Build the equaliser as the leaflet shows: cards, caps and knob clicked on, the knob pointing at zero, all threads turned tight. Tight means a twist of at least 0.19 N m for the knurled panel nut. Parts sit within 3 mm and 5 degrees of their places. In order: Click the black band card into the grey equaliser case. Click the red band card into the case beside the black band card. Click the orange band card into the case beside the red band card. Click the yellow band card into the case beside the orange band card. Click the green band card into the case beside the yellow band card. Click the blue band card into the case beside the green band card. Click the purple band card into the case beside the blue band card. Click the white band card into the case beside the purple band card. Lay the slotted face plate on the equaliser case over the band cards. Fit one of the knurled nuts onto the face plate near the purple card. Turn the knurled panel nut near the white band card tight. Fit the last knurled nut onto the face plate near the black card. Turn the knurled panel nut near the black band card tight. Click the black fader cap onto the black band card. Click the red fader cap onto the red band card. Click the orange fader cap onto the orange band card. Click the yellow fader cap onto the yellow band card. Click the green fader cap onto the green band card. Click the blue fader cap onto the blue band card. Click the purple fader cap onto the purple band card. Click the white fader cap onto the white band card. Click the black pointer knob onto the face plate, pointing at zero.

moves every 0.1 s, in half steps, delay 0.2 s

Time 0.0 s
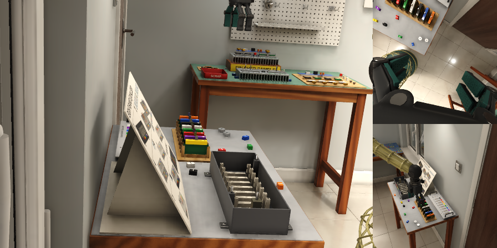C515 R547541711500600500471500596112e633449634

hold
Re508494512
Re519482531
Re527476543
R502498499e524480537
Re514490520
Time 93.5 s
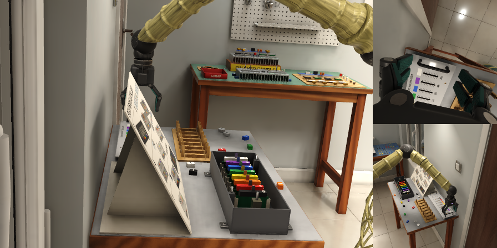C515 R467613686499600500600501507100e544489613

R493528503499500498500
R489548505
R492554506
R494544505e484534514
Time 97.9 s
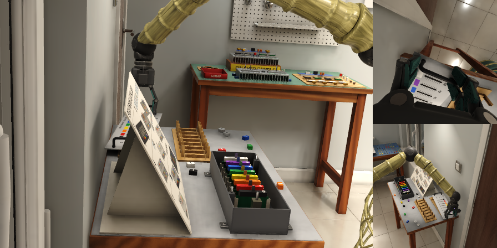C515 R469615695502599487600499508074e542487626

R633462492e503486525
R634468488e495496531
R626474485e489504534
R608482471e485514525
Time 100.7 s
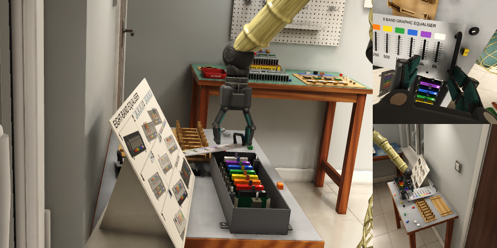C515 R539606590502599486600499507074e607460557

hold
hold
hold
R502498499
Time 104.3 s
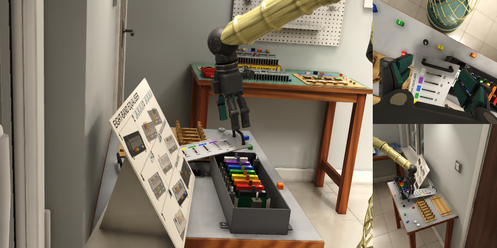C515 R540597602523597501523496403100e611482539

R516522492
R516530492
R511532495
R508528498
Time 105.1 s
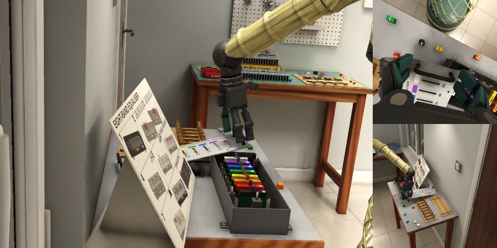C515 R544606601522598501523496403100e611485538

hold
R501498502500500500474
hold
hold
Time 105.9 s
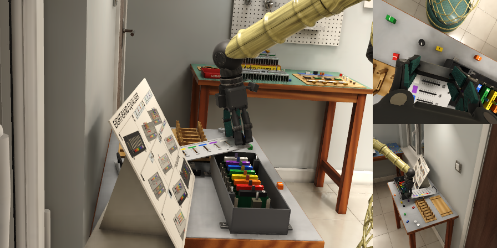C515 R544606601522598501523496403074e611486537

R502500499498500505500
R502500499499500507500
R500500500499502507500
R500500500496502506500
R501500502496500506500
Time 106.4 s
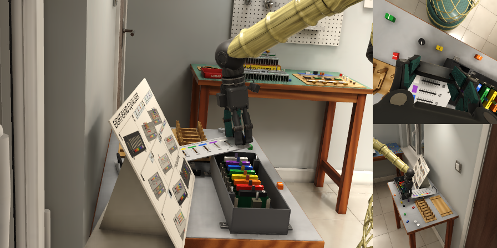C515 R544606601518598500523496403074e612485537

R501498502499500507500
R503498501499500507500
R501496502499500507500
R500494504500500509500
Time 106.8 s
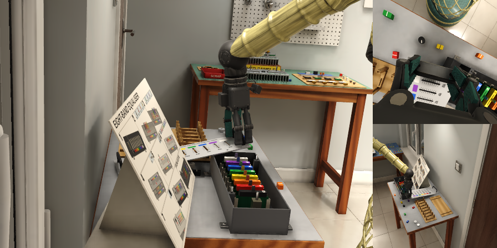C515 R544607601514599498523495403074e613484537

R500494504500498509500
R501494506500498509500
R501494511500498509500
R499492516499498512500
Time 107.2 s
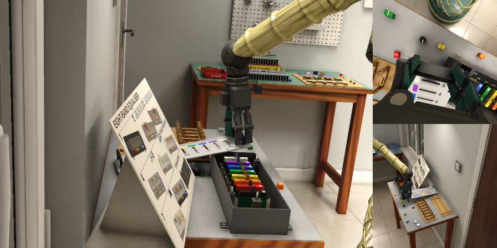C515 R544606602511599498524496403074e614483537

R499492516499496512500
R501490515499496512500e505494502
R502490519500498509500
R501492522501498511500
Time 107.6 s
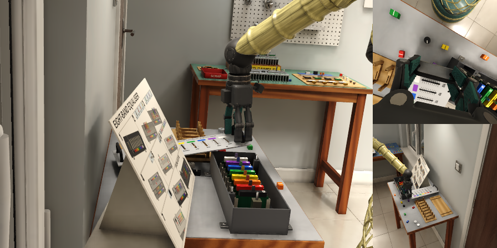C515 R544606605506600498526497404074e614482538

R501490526498498514500
R505486529498498514500
R506486532498498514500
R506486532497498512500e493482514
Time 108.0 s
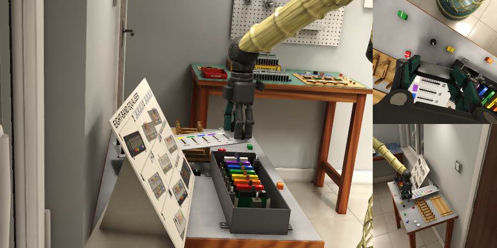C515 R544604610501600498528498404074e613480539

R505486535497498512500e493484512
R507488534498498514500
R506488528497498512500
R505490520498500510500
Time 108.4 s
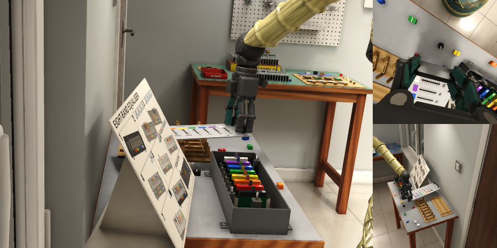C515 R545602617494600497530499405074e611476542

R501494511
hold
hold
hold
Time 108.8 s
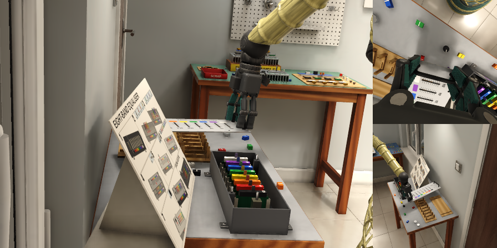C515 R546601622489599496531500405074e609474545

R502496499
R503496505498496505500
R503496521498492505500
R504496538498490505500e470492521
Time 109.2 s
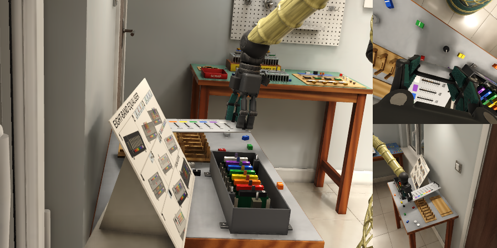C515 R546601622489599496531500405074e609474545

R509496551498486505500e460492528
R510498559499482503500e452490538
R509498562499482503500e448490544
R509496562498482505500e448490544
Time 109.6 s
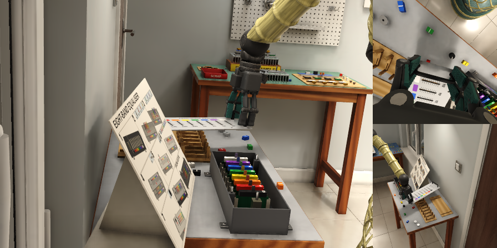C515 R547601631489599495541500409074e603473549

R509496562498482505500e447490547
R509496562500484504500e450492548
R509498562499484503500e449492551
R509496556497482504500e451492552
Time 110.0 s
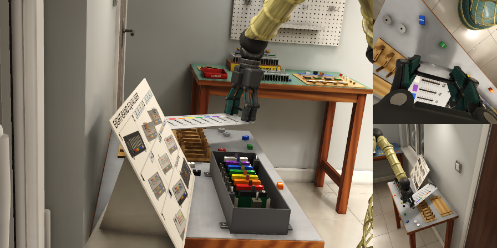C515 R549601645490599493555499417074e590471559

R508498549497482504500
R504496542498484505500
R501496535498484505500
R499496527497482504500
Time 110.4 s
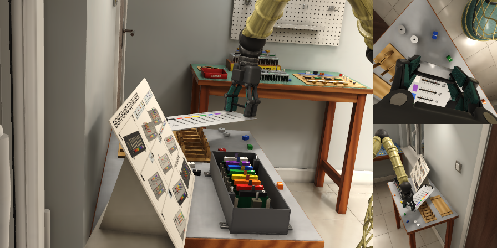C515 R550601657492599491567499426074e580471569

R498498519497482504500e482498524
R495498513497482504500
R496496511497482504500
R496496511497482504500
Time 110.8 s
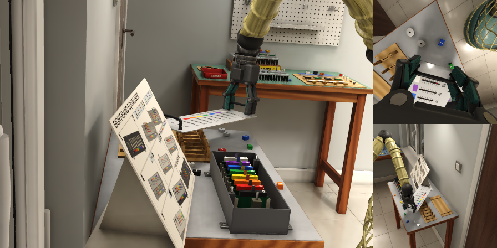C515 R549601663493599490577500437074e574471575

R496496511497482504500
R496496511497482504500
R496496511497482504500
R496496511495482503500e487494524
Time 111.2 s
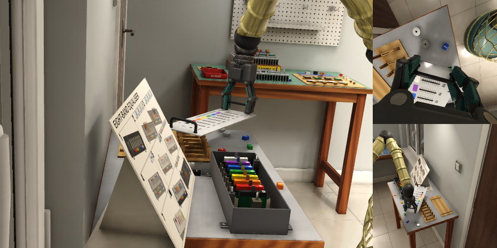C515 R548601665494599490586500449074e572471578

R495496509495482503500
R495498509496484502500
R496498511496484502500
R497496508495486503500
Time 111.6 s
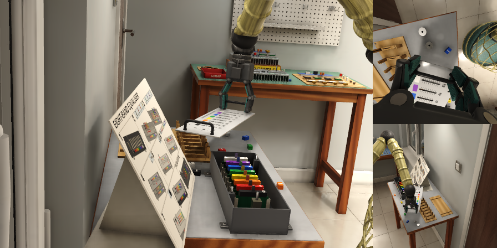C515 R547601668496599489593500463074e570471581

R498496505495490503500
R499496503
R501496502496498502500
hold
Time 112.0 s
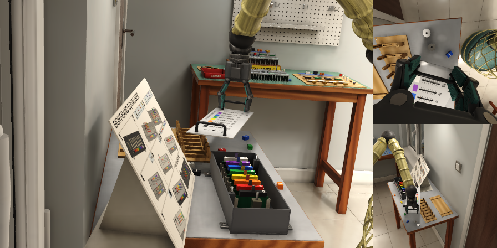C515 R546601670497599488596500472074e569470584

hold
hold
R498496481495498503500
R496496462495494503500e517492483
R492496442496488502500e529492467
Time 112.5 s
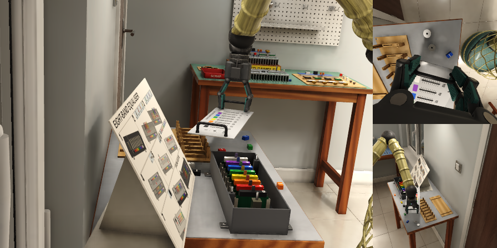C515 R546601670497599489596500473074e568470584

R490498427496484502500e539490460
R488498413495482503500e547490454
R488496404494480501500e554490450
R487496398494482501500e557490451
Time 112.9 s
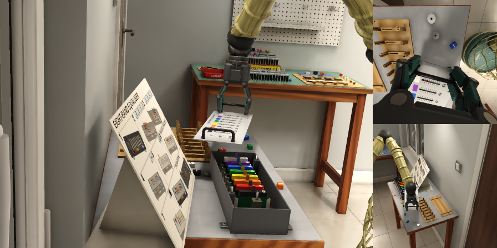C515 R544601658498599489598500481074e575470575

R488498395494484501500e559492452
R490498399494484501500e557492458
R490498399494486501500e557494458
R491498396494488501500e558494459
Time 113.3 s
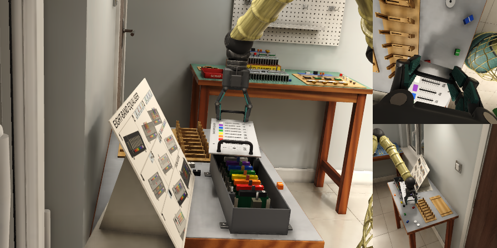C515 R542602636499599489600500494074e589471560

R495498396494490501500e558496464
R496498398494492501500e556498469
R497498404494494501500e552500473
R498502415494496501500e541500479
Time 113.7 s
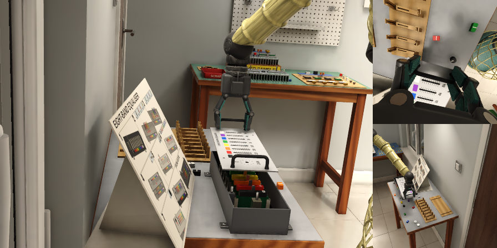C515 R540602613500599489600500504074e604473549

R500504429e530500484
R502506448e518500491
R501504464
R500500482
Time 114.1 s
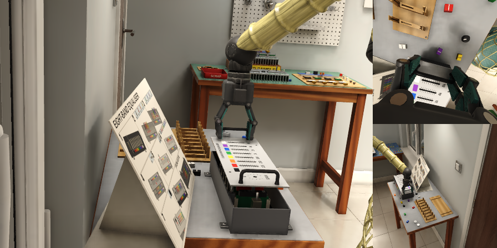C515 R540604594500599489600500506074e616475541

hold
hold
hold
hold
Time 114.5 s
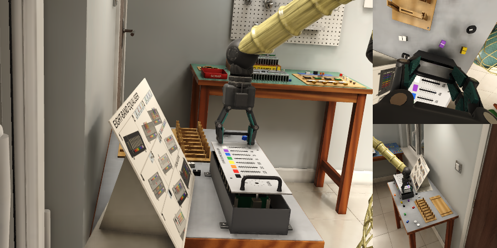C515 R540605589500599489600500507074e618476539

R502498499496498500500
R502500499497498499500
R499502498497498499500
R499502498497498499500
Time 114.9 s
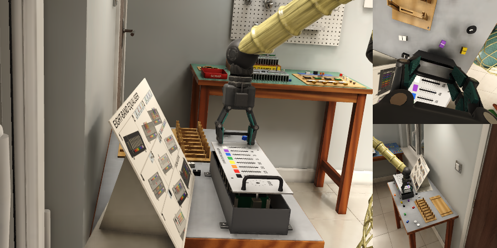C515 R540605589501599489600500508074e618476540

R502502499
R502502499
R500502500
R500502500
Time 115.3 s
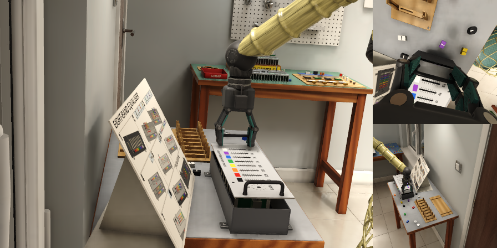C515 R540606589501600490600500509074e618477539

R501504502
R501502502
R502502499
R501502497
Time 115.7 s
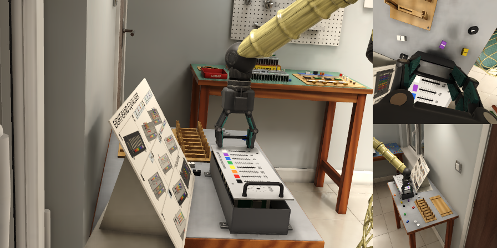C515 R540607589501599490600500508074e617478539

R500502500
R501500502
R503500501
R502500499
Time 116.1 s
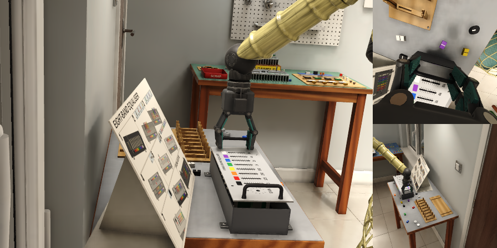C515 R540609589501599490600500508074e617478539

R501502497
R500504500e494502501
R500504500498498501500e498506496
R502502499501498502500e503502496
